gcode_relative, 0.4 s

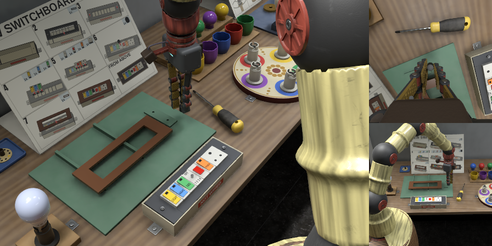R 591 -323 853, 0 0 -100, -97 26 0, 15. Camera 27 243 1533, 51 -52 -68, -72 -69 -1

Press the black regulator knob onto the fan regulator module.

G91 G1 X-63.2 Y54.6 Z12.8 A0.0 B0.0 C0.0 S7.8
